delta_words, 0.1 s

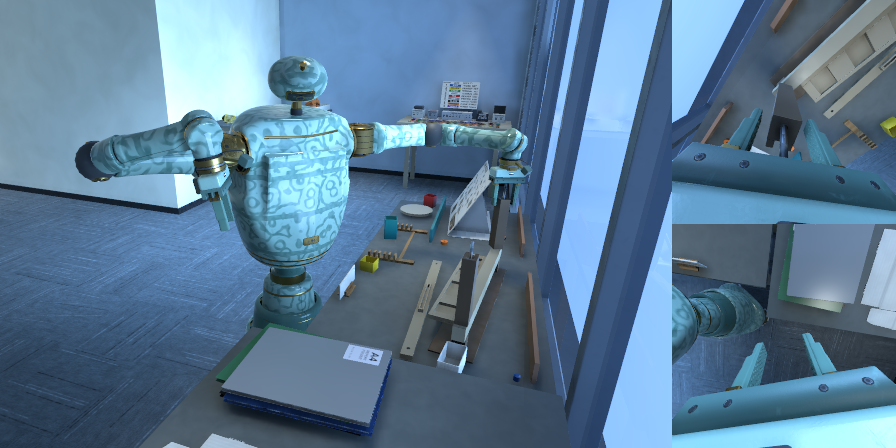R -247 364 987, 19 98 1, 5 0 -100, 51. L 593 472 1516, 0 100 1, -99 0 -12, 59. Base. Camera 744, 1 35 94, 100 -2 0

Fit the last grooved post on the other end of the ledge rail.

R right 0 L right 0 tipaway 0 close 40
